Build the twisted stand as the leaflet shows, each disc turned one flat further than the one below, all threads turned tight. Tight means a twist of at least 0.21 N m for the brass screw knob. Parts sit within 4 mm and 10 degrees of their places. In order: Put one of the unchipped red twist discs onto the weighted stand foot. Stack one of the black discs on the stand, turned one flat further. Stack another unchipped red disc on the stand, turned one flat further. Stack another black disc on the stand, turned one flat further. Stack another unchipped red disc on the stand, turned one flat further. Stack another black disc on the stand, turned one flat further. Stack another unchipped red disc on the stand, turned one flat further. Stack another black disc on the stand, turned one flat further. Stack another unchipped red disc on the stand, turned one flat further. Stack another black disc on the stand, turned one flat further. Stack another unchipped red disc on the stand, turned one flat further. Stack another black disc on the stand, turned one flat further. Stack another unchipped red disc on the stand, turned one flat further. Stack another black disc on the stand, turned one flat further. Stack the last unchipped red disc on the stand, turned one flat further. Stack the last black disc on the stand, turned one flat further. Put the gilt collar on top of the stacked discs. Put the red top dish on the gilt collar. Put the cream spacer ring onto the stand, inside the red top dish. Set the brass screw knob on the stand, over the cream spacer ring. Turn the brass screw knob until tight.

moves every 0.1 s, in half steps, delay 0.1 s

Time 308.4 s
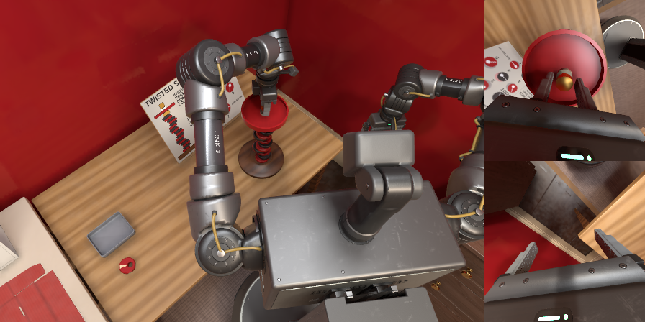C559 R623757429500600500401500488110e670665398 L519720434500600500531500405042e480631388

L500500498500378500500
L500500498500378500500e491518508
L500500500500378500500e496508503
L500500500500378500500e500500500
L500500498500378500500e500500500
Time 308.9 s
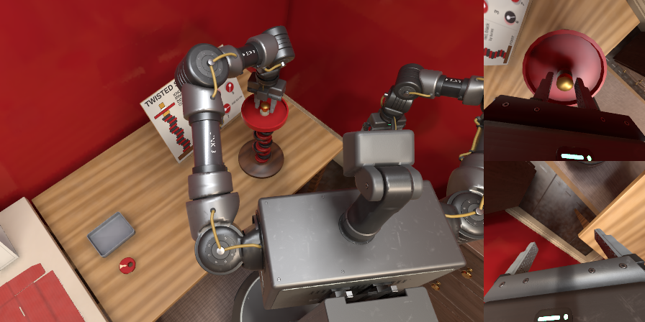C559 R623757429500600500401500488110e670665398 L519720434500600500599500483042e478635390

L500500500500378500500e500498498
L500500500500378500500e500498498
L500500500500378500500e500502500
L500500500500378500500e500500500
L500500500500378500500e498502500
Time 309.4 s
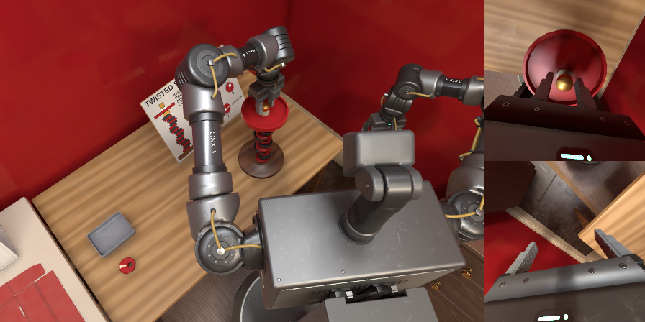C559 R623757429500600500401500488110e670665398 L519720434500600500561500579042e478635390

L500498500500378500500e502498500
L500500498500378500500e500496498
L500500498500376500500e500500500
L500500500500378500500e500500500
L500500500500378500500e498502500
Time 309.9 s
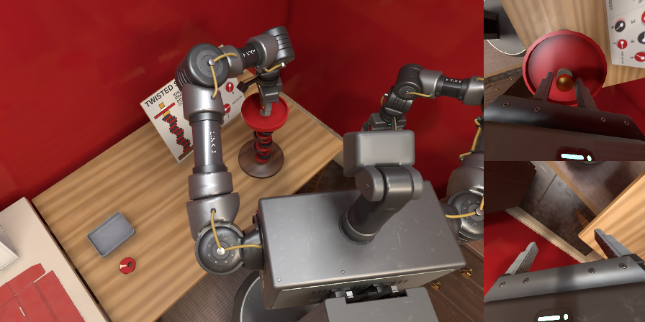C559 R623757429500600500401500488110e670665398 L519720434500600500458500591042e478635390

L500500500500378500500e498500498
L500500500500386500500e500502500
L500498500500416500500e502496498
L500498500500448500460
L500500498500478500460
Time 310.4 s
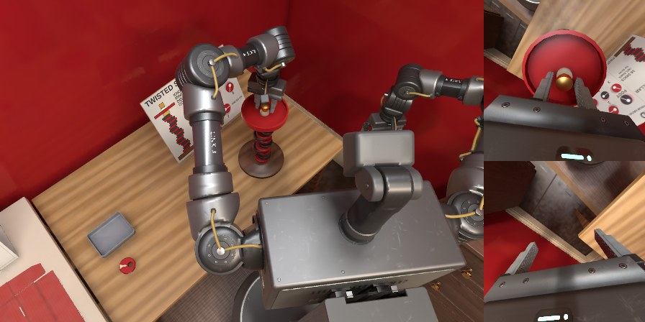C559 R623757429500600500401500488110e670665398 L519720434500600500404500530042e478635390

L500500498500494500460
L498500500500500500462
hold
hold
L498500500500508500500
L498500500500550500500e503486493
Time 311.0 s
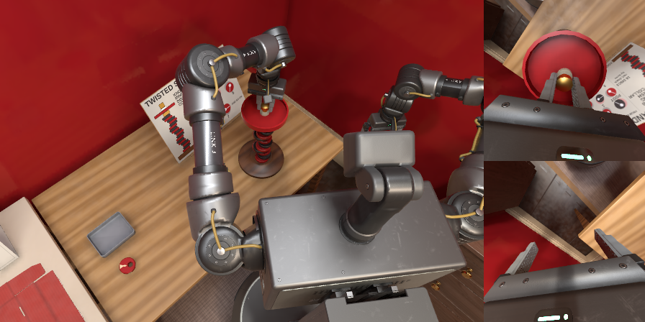C559 R623757429500600500401500488110e670665398 L519720434500600500404500527029e478635390

L498500500500594500500
L500500500500620500500
L500500500500626500500e514470487
L500500500500626500500
L500500500500626500500
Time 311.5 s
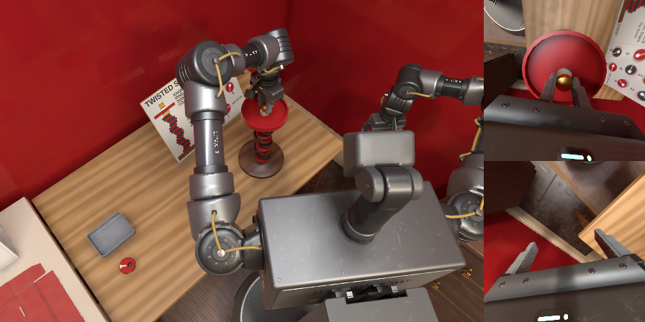C559 R623757429500600500401500488110e670664398 L519720434500600500459500591029e481629387

L500500500500626500500e507490495
L500500498500626500500e502498498
L500500498500626500500e498502500
L500500498500624500500e500500500
L500500498500626500500e502498500
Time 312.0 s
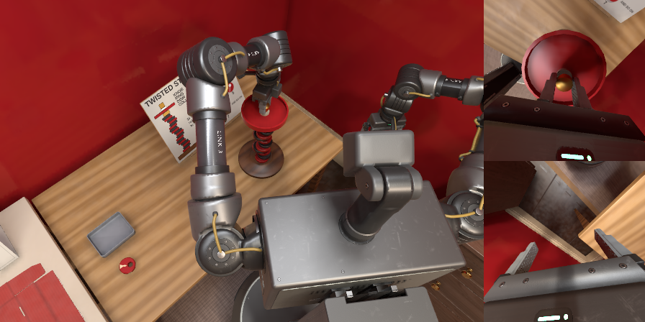C559 R623757429500600500401500488110e670665398 L519720434500600500564500577029e482627386

L500500498500626502500e500502502
L500500498500626502500e500502502
L500500498500626500500e502498500
L498500498500624502500e502500500
L498500498500626502500e498502500
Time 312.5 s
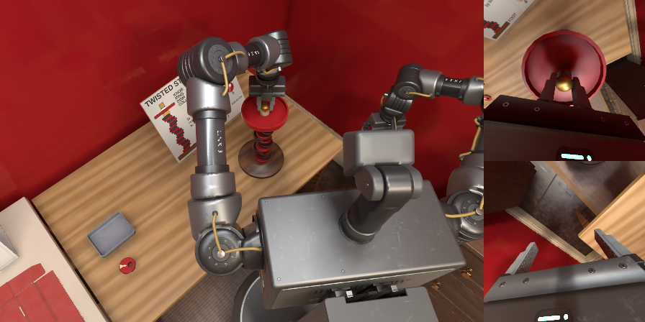C559 R623757429500600500401500488110e670665398 L519720434500600500597500477029e482627386

L498500498500626502500e498502500
L498500498500626502500e502500500
L498500498500624502500e500502500
L498500498500624502500e500500500
L498500498500626500500e502496498
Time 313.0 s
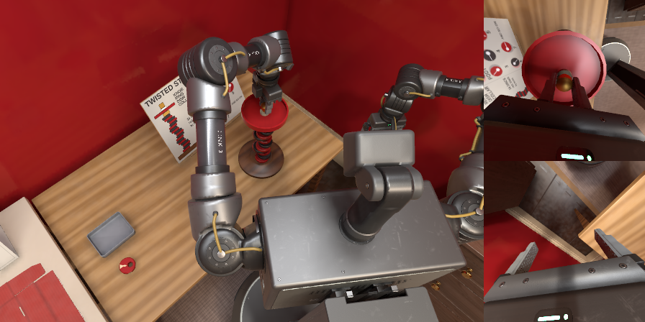C559 R623757429500600500401500488110e670665398 L520720434500600500522500402029e482628387

L498500498502626500500e502496498
L498500498502624500500
L498500498502618500500
L498500500502576500500
L498500500502532500500
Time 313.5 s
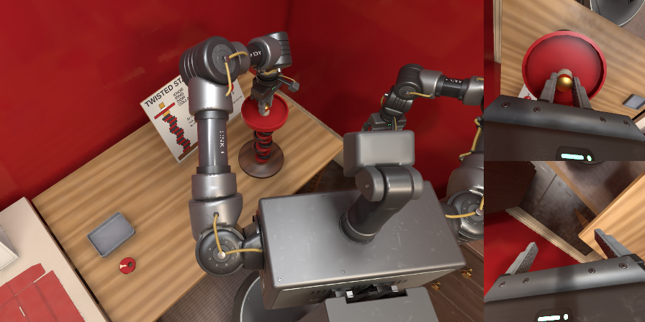C559 R623757429500600500401500488110e670665398 L519721434500600499426500433029e484625385

hold
hold
L498500500502498500513
hold
hold
